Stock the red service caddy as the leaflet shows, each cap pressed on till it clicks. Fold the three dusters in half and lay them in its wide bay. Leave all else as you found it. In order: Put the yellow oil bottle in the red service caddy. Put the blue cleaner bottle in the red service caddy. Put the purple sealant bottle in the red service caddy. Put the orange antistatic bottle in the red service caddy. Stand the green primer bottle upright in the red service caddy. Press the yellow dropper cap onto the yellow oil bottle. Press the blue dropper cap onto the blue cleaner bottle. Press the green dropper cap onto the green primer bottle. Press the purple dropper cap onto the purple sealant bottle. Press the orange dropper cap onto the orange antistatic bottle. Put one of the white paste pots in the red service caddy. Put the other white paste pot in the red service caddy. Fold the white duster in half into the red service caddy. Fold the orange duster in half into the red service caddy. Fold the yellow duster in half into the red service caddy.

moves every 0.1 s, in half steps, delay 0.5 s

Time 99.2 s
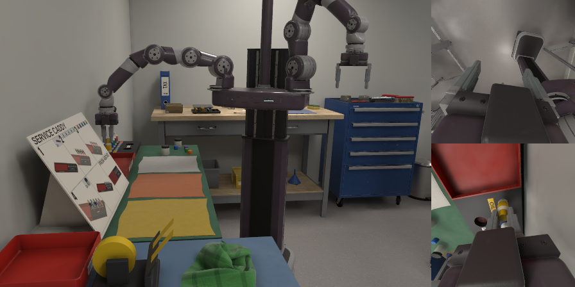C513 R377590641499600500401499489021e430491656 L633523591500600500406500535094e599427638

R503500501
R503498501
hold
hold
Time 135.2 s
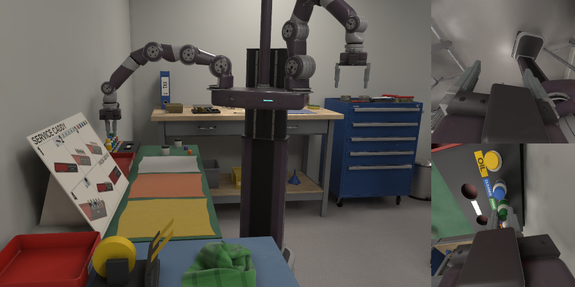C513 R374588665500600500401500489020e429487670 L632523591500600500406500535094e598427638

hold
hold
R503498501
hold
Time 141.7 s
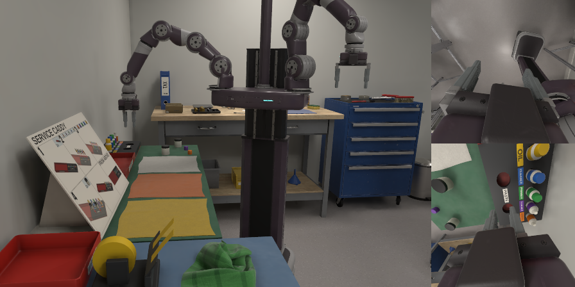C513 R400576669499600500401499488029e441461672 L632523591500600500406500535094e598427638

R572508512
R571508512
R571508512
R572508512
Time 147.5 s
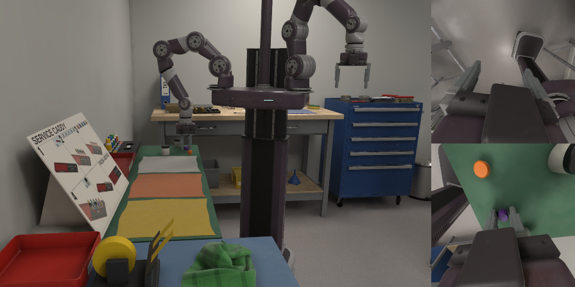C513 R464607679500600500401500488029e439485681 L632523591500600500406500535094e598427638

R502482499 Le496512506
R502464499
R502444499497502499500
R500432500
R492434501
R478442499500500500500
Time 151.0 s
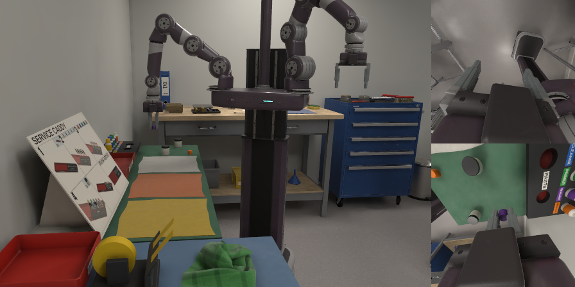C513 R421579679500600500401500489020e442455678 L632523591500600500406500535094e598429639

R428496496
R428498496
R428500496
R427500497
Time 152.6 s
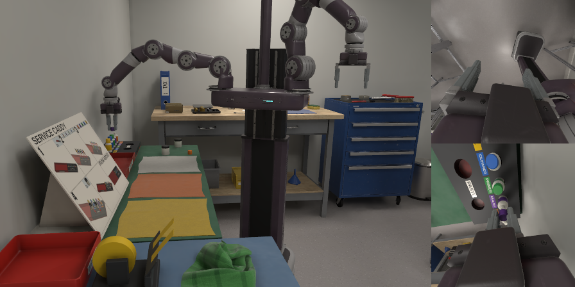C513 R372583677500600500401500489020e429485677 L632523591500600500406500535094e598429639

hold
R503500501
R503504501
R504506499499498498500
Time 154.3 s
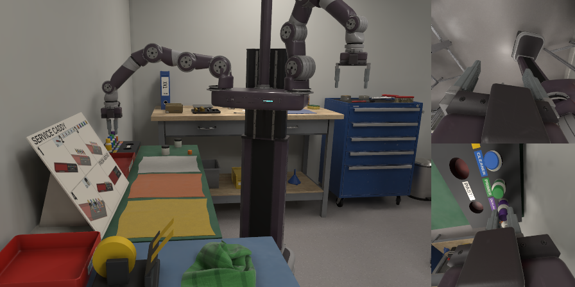C513 R373588677501600500401501489020e428489677 L632523591500600500406500535094e598429639

hold
hold
hold
hold
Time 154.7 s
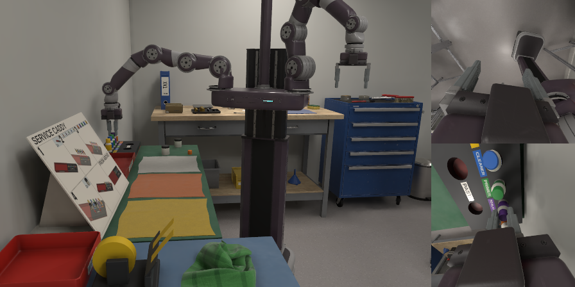C513 R373589677500600500401500489020e428490677 L633523591500600500406500535094e598429639

hold
R502498499500500500510
R502498499500500500508
hold
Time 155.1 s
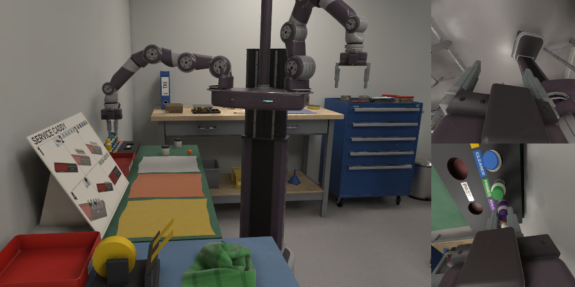C513 R372589677501600500401501489020e428489677 L632523591500600500406500535094e598429639

hold
hold
R503494501
R503488501
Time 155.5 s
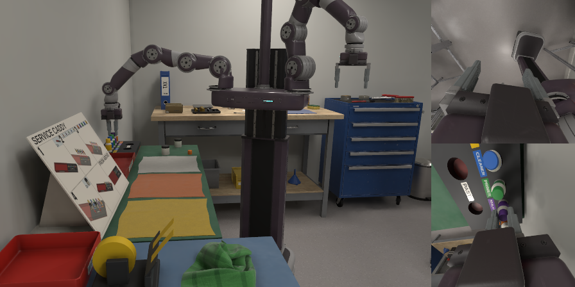C513 R373589677501600500401501489029e428490677 L632523591500600500406500535094e598429639

R501480502
R502474499
R502476499
R502484499
R502490499501500502500
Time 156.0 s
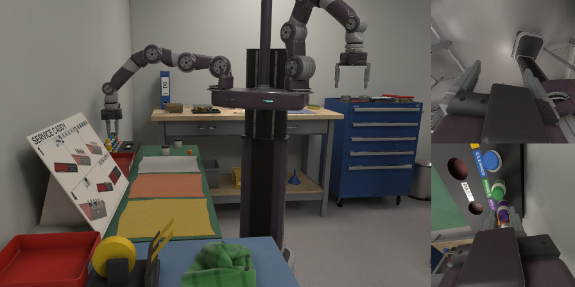C513 R373589677501600500401501489028e428489677 L632523591500600500406500535094e598429639

hold
hold
R503498501500500500472
hold
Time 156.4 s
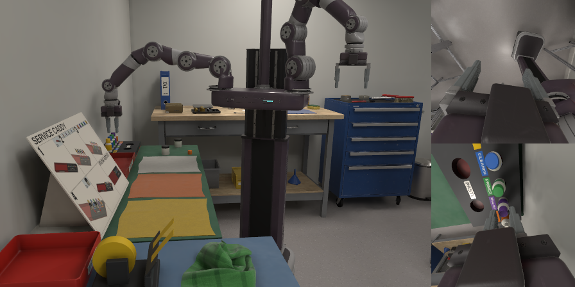C513 R373585677500600500401500489028e428486677 L632523591500600500406500535094e598429639

hold
hold
hold
hold
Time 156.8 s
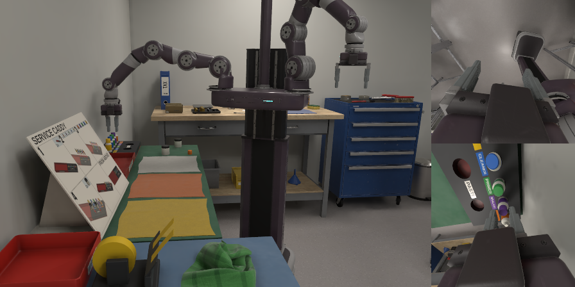C513 R373584677500600500401500489028e429485677 L632523591500600500406500535094e598429639

hold
hold
hold
R504496501
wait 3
R502500499
R502504499
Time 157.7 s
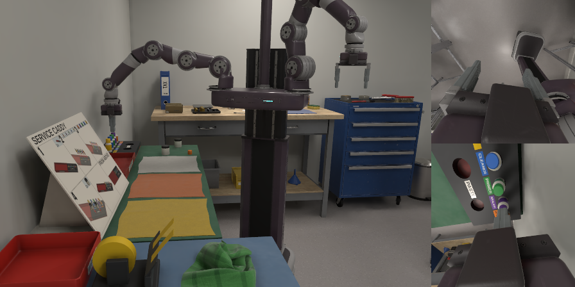C513 R373584677500600500401500489000e429485677 L632523591500600500406500535094e598429639

R502510499
R502512499
R503512501
R503516501
R503522501
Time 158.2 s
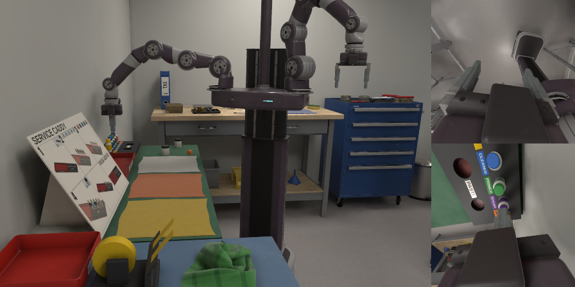C513 R373584677500600500401500489000e429485677 L632523591500600500406500535094e598429639

R502526499
R502528499
R502530499
hold
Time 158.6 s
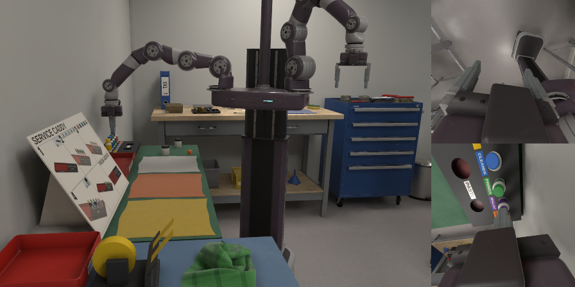C513 R373586677499600500401499489000e428486677 L633523591500600500406500535094e598429639

hold
hold
R498502501
R502498499
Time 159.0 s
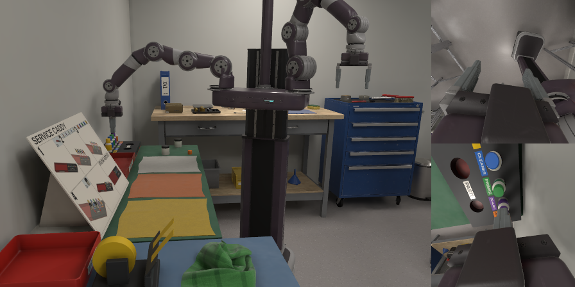C513 R373586677499600500401499489000e428487677 L633523591500600500406500535094e598429639

R500490500
R504482501500500500529
R504472501
R506472500
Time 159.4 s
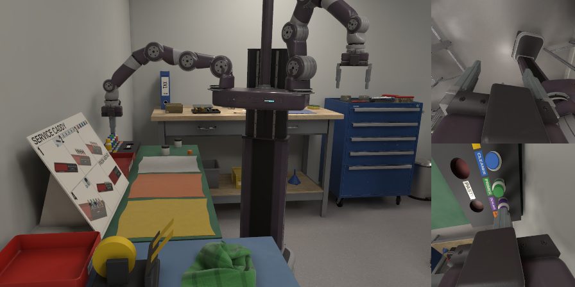C513 R373586677499600500401499489000e428487677 L633523591500600500406500535094e598429639

R504482499
hold
hold
hold
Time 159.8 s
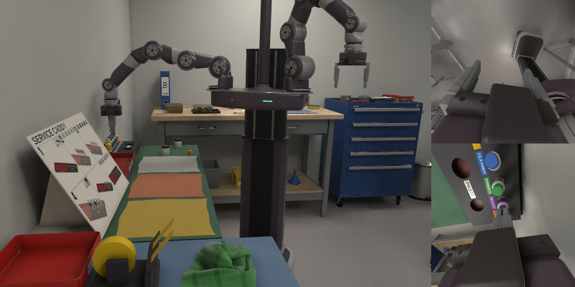C513 R373583677500600500401500489029e429484677 L632523591500600500406500535094e598429639

hold
hold
R518488498
R538480494
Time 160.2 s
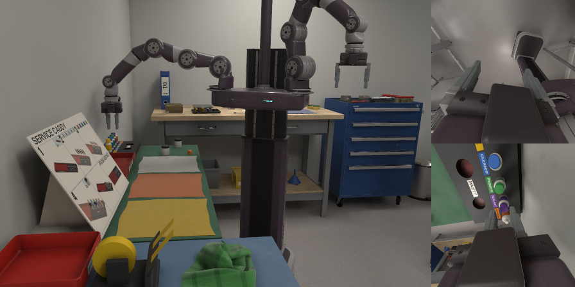C513 R373581677500600500401500489029e429482677 L632523591500600500406500535094e598429639

R560476491
R574476488499500498500
R582482485
R586490484
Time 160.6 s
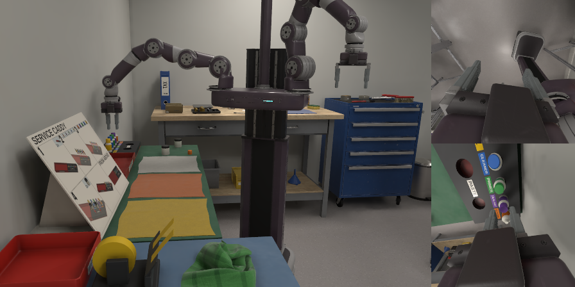C513 R374581677500600500401500489029e430481677 L632523591500600500406500535094e598429639

R586496484
R586498484
R586500485
R586502485
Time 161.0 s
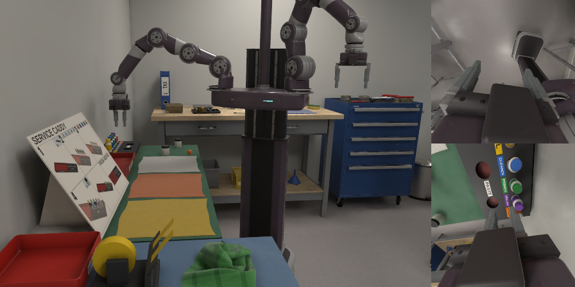C513 R387576674499600500401500489029e435467675 L632523591500600500406500535094e598429639

R586504484
R584506484
R584508484
R584508484
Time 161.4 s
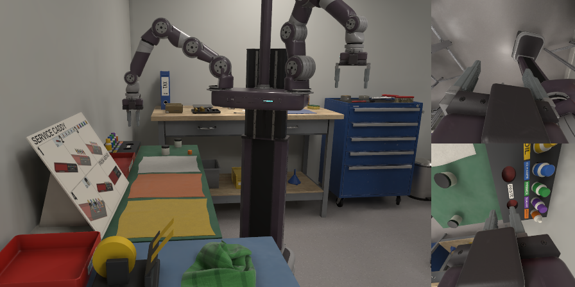C513 R404576671500600500401500489029e440458673 L632523591500600500406500535094e598429639

R584508486
R582508487
R584510486
R584508484e513504476 Le500498500
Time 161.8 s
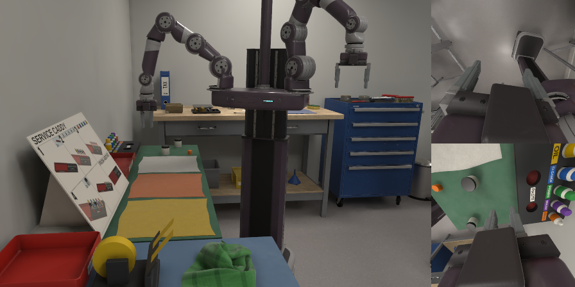C513 R422578667500600500401500489029e444454670 L632523591500600500406500535094e598429639

R582508485
R584508484
R584508484
R580510486
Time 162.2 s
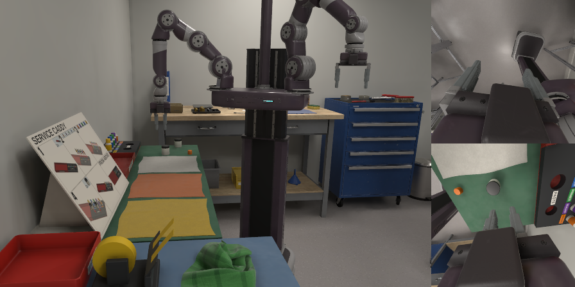C513 R439580664500600500401500489029e446453666 L632523591500600500406500535094e598429639

R574514488
R566524489
R546544492
R524558495
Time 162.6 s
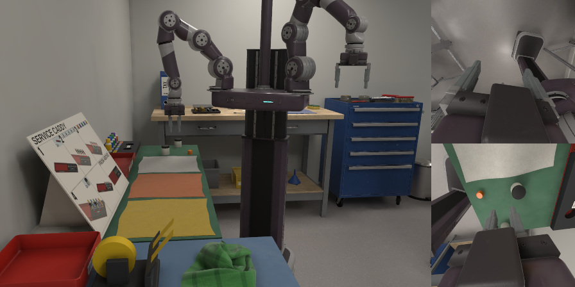C513 R456582661500600501401500489029e448455658 L633523591500600500406500535094e598429639

R508552499
R503536501
R501518502498500501500
hold
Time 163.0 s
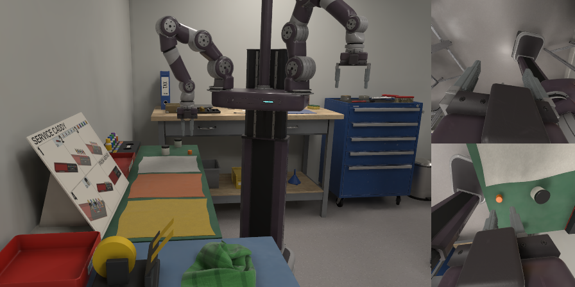C513 R469588658500600501401500489029e446465647 L633523591500600500406500535094e598429639

hold
hold
hold
hold
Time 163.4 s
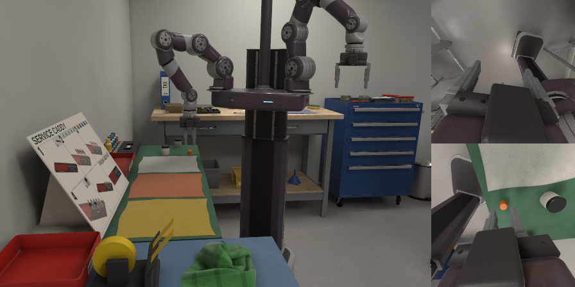C513 R470596658500600500401500489029e442476645 L632523591500600500406500535094e598429639

R498498501
R497500499
hold
R500498500
R501498502
hold
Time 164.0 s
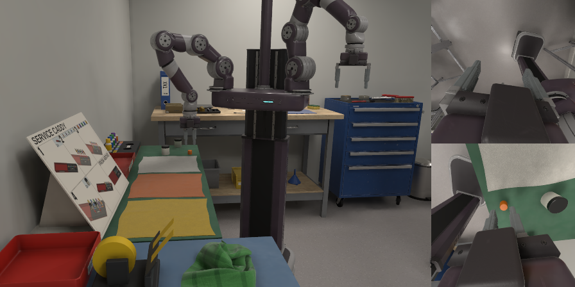C513 R470596658500600500401500489029e442476645 L632523591500600500406500535094e598429639

hold
R500502500
R500506500
R503508501e504508501 Le500498500
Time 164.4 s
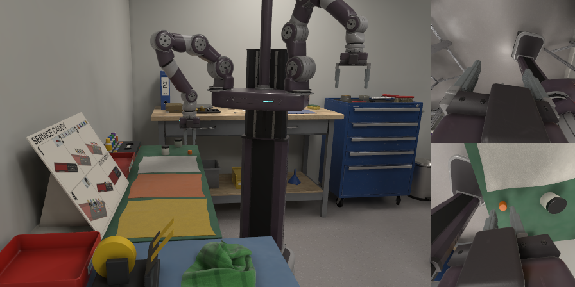C513 R470596658500600500401500489029e442476645 L632523591500600500406500535094e598429639

R503510501e504508501
R501510502e505508502 Le498500501
R501510502e500508500
R501508502e503508501 Le500498500
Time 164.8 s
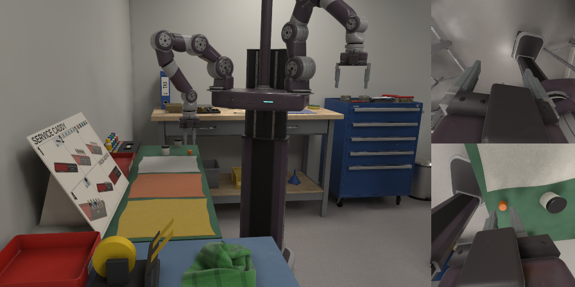C513 R470597658500600500401500489029e442477645 L633523591500600500406500535094e598429639

R500510500e504508499 Le500498500
R500510500
R500510500
R500508500
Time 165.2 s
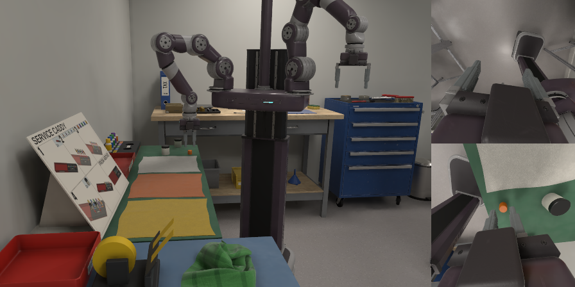C513 R470599658500600500401500489029e443479646 L633523591500600500406500535094e598429639

R500508500
R501510502
R501510502
R500510500
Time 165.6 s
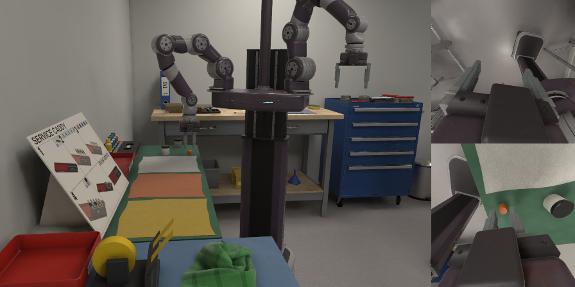C513 R470601658500600500401500489029e443481646 L633523591500600500406500535094e598429638

R500510500
R503510501
R503508501
R500508500
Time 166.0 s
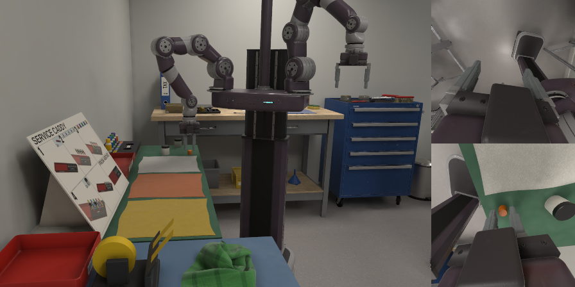C513 R470603658500600500401500489029e442484646 L633523591500600500406500535094e598429638

R500508500
hold
R501502502
hold
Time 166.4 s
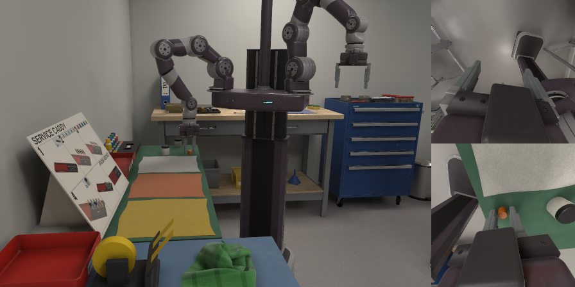C513 R470606658500600500401500489029e442486645 L632523591500600500406500535094e598429639

R500500500
hold
hold
R503498501500500500471
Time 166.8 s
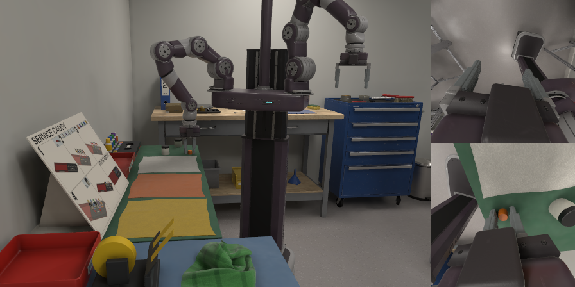C513 R470607658500600500401500489029e441487645 L632523591500600500406500535094e598429639

hold
R500500500
R500500500
hold
hold
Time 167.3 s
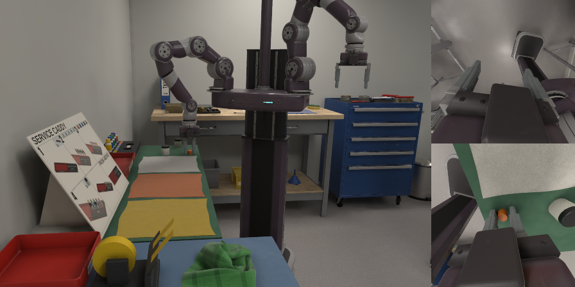C513 R470607658500600500401500489029e441488645 L633523591500600500406500535094e598429639

hold
hold
hold
hold
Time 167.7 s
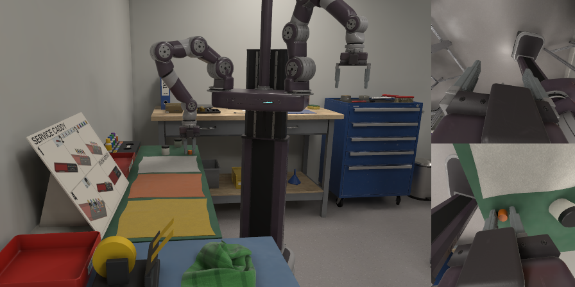C513 R470607658500600500401500489020e442488645 L632523591500600500406500535094e598429639

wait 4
R503480501
R503460501
R503438501
R501426502
R491424503e537402527 Le500498500
R479436508502502499500e543410542 Le500496500
R461452514e528428554
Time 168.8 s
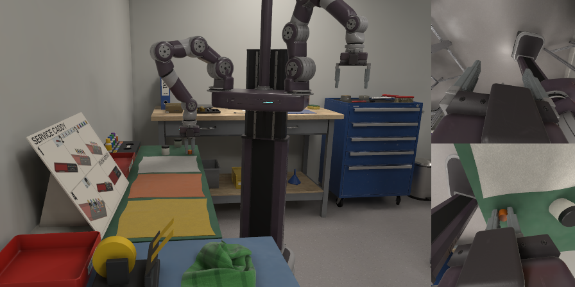C513 R470605658500600500401500489020e442483646 L632523591500600500406500535094e598429639

R441468519e511450558
R427482522e497468555
R419486523e493478550 Le499504503
R419488523e490484542
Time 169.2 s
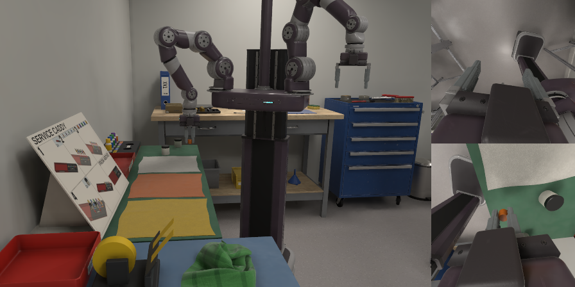C513 R469590659500600500401500489020e449465651 L633523591500600500406500535094e598428638

R422488524e492488535
R421486523e493492532
R423488522e491496527
R422488524
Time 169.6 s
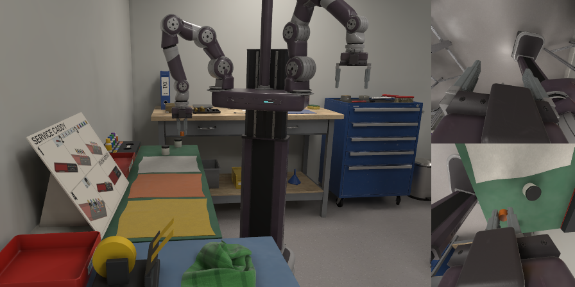C513 R457584663500600500401500490020e450457663 L633523591500600500406500535094e598428638

R422488526
R420486527
R422486524
R422486524
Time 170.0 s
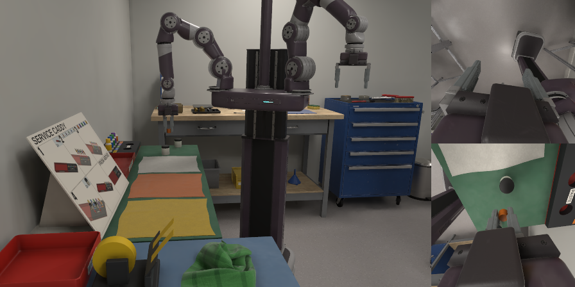C513 R440582668500600500401500490020e448455670 L632523591500600500406500535094e598428638

R422488524
R422490524
R422492524
R421496523
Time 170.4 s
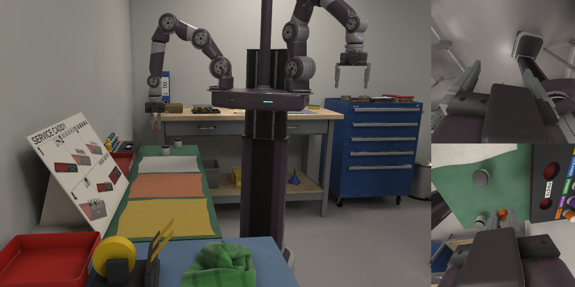C513 R423579673501600500401501490020e446456675 L632523591500600500406500535094e598428638

R422498524
R422502524
R422502524
R420502525
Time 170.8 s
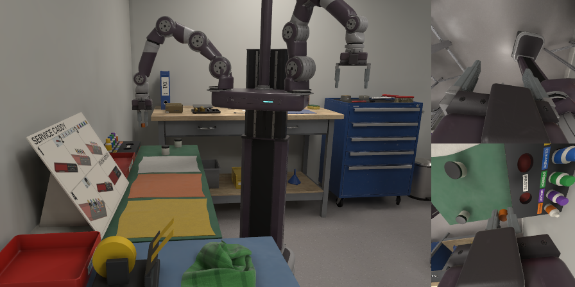C513 R407577679501600500401501490020e441460678 L632523591500600500406500535094e598428638

R422504524
R429512522
R440522518
R467526510
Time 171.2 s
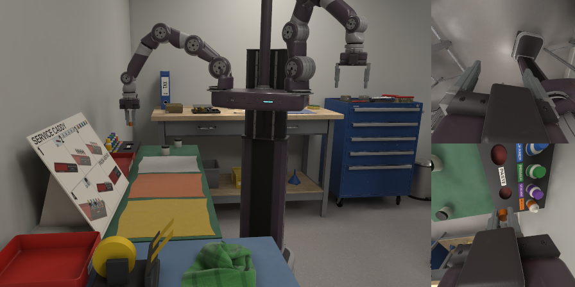C513 R390577684501600500401501490020e436469681 L632523591500600500406500535094e598428638

R488526502
R499516498
hold
hold
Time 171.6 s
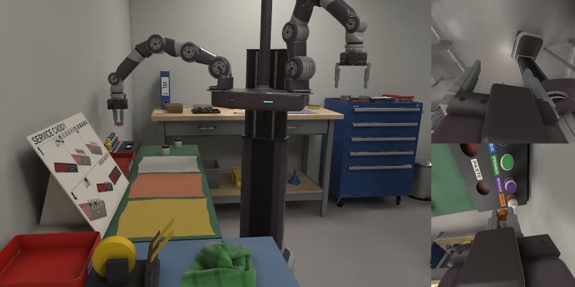C513 R374579689501600500401501490020e430483684 L632523591500600500406500535094e598428638

hold
hold
R502500499
R502502499500498500500
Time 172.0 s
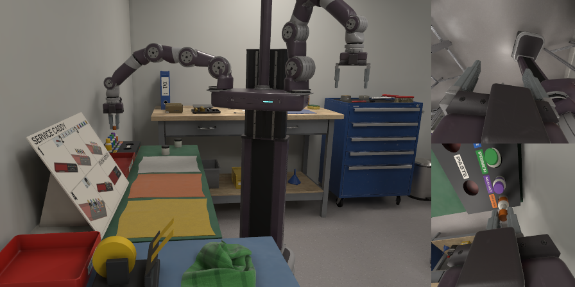C513 R371584690500600500401500490020e429488684 L632523591500600500406500535094e598428638

R503504497
R503504497
R504506499
R502506499
R502508499
